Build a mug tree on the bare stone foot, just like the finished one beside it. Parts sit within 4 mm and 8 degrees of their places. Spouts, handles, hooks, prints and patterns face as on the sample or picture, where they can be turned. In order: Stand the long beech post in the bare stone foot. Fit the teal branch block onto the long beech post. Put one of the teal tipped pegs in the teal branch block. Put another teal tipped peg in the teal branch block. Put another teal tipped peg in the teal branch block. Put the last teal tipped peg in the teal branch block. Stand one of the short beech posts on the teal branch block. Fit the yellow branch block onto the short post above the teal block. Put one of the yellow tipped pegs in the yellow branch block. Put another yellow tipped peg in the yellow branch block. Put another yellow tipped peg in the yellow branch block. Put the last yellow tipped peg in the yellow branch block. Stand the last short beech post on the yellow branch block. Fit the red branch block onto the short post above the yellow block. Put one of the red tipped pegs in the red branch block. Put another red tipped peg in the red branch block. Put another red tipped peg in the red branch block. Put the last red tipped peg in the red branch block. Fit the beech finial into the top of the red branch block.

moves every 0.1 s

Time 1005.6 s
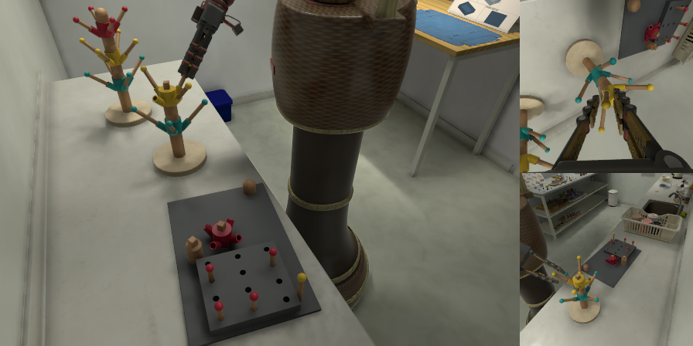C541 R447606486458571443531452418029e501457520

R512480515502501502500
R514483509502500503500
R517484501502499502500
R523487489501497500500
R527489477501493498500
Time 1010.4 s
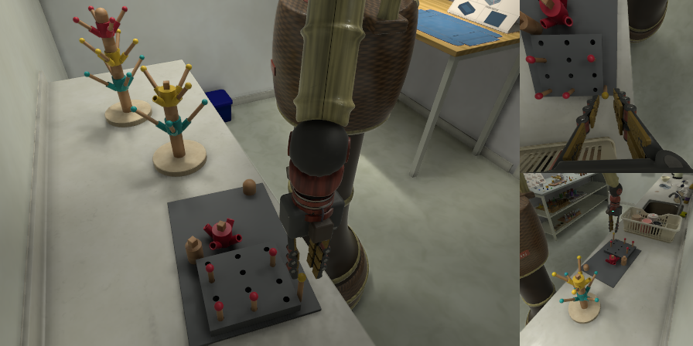C541 R519642348500600500595500532029e529485407

R499519501499500503500
R499525500499500503500
R499530501
R500530501499500501477
R500524501
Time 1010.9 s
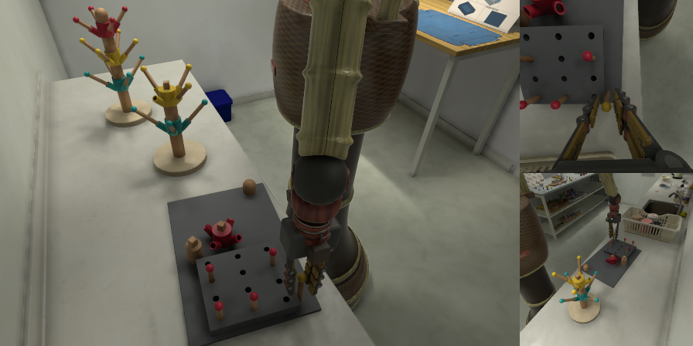C541 R518658348497600499594503533029e530497404

R500516501
R500506501
R501501502
hold
R501498502500500500478
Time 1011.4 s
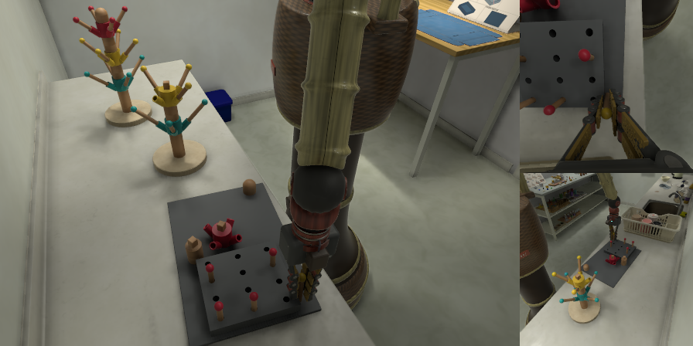C541 R518661348497600499594504533012e530501403

hold
hold
hold
hold
hold
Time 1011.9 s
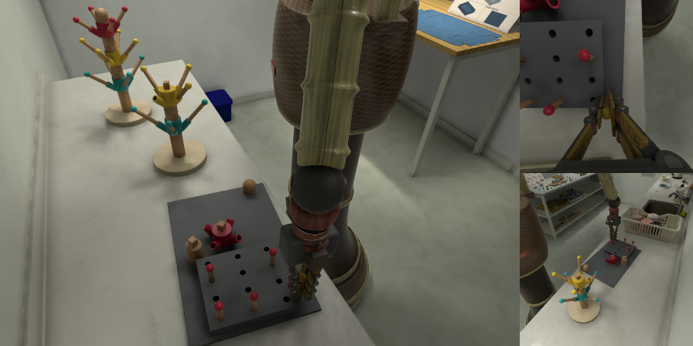C541 R518661348497600499594503533010e530501403

hold
hold
R501491501
R501483501
R500474501
R498470503
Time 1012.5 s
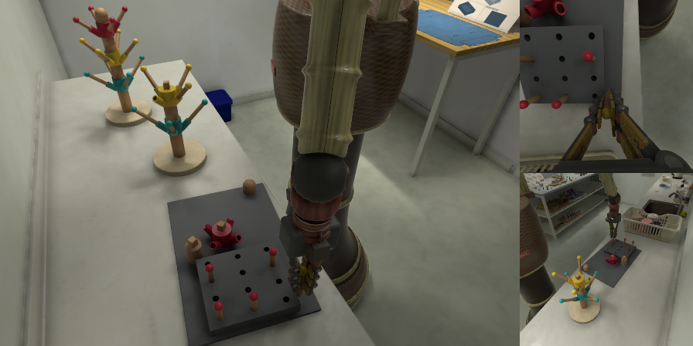C541 R518656348497600499594503533010e530496404

R492465508501502499500
R483463516503503499500
R471462525505505500500
R462464533507506501500
R456467540510507501500
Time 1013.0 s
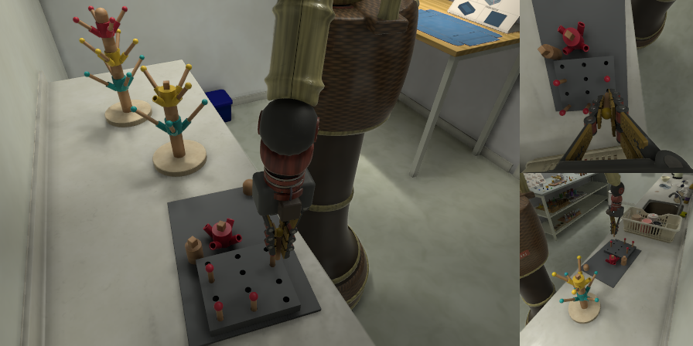C541 R504636359497600506597501525010e523480411

R453470544512508502500
R452472545512510502500
R453474546513511502500
R453476548514511502500
R453477549515511501500
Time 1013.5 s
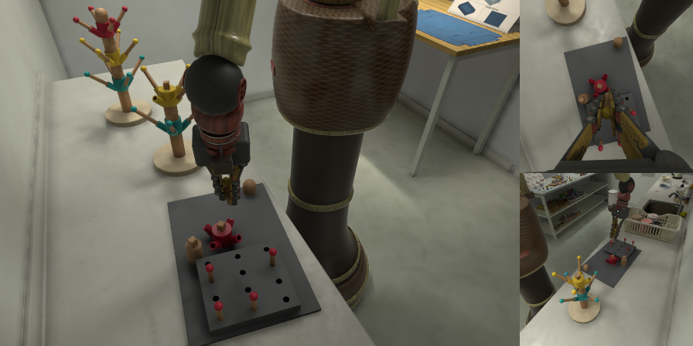C541 R479623381498596527600500508010e508471419

R454478550515511500500
R454479551515511499500
R455480553514511498500
R456481553514512497500
R456483554514512497500
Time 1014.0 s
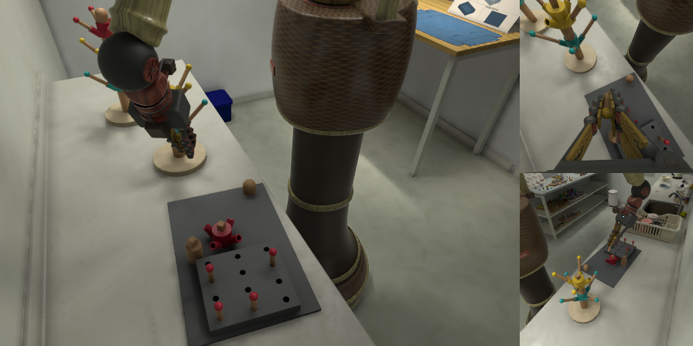C541 R457614405508588547599497489010e491472429

R457485554513511496500
R457486554511510495500
R458488554510510494500
R461490552508509493500
R464492548507507493500
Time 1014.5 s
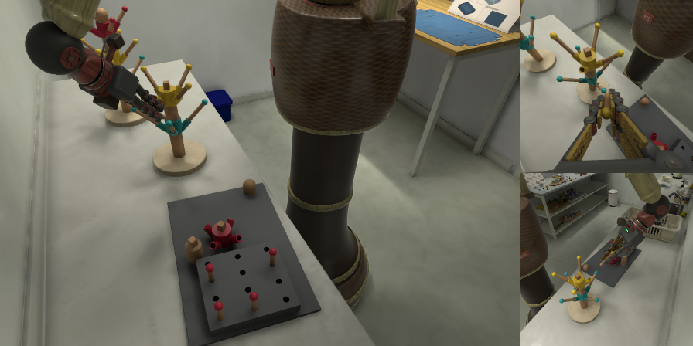C541 R432608434529576559594489468010e471479441

R466492544504506494500
R470494541503505495500
R479495530501504497500
R488496519500502498500
R495496509
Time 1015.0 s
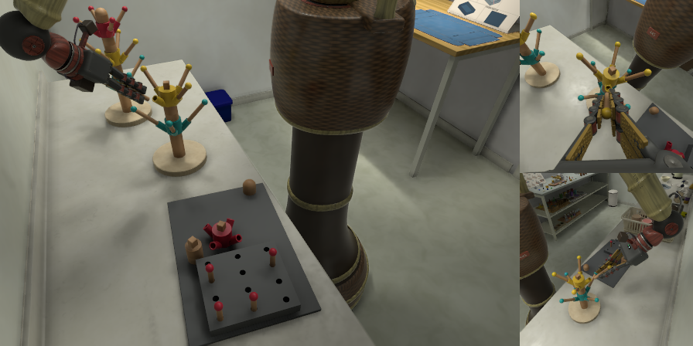C541 R420606449538572558591483461010e460485452

hold
R501498502
hold
hold
hold
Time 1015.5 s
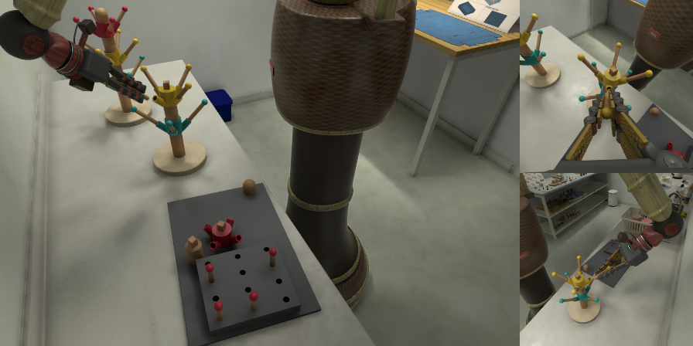C541 R420606449538571559591484461010e460485452

hold
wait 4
R502498501
hold
hold
hold
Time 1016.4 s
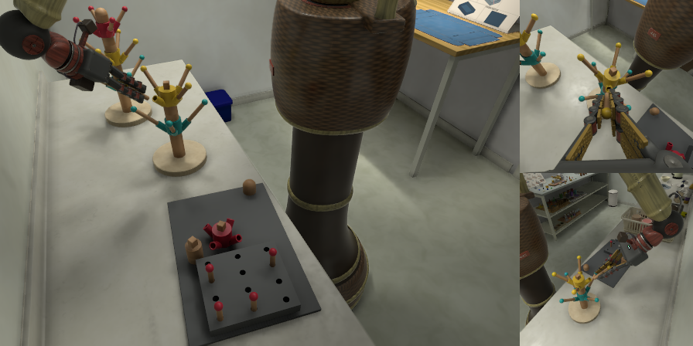C541 R420606449538571559591484461010e460485452

R506496506497501501500
R511495511495502502500
R510497511
R508502509
R504506505
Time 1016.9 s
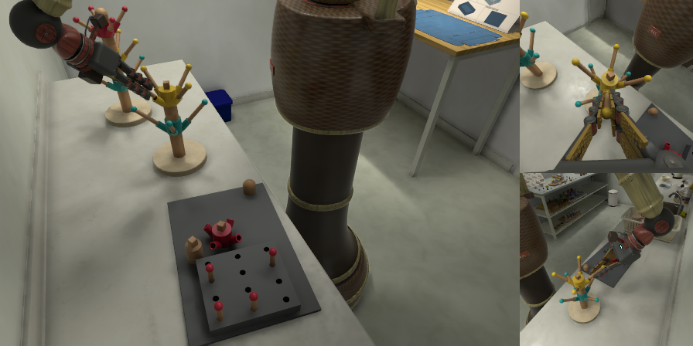C541 R423606453538575555590483460010e461479455

R503507504498497497500
R502506503491482486500
R502504502483466473500
R502504502478458466500
R503504502477456464500
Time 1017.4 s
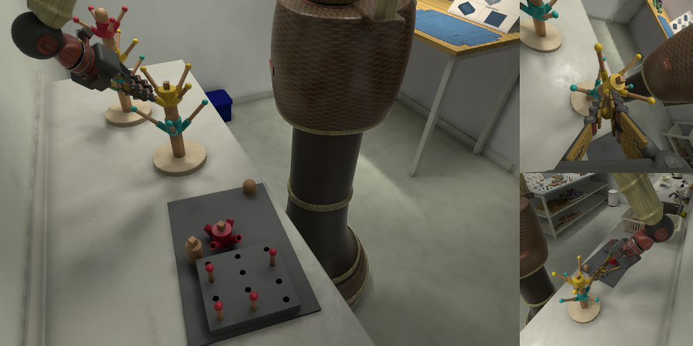C541 R424609453540572556583445511010e459483455

R503505502476457463500
R503504502476457462500
R502503502475458463500
R502502502474458463500
R502501502473458463500
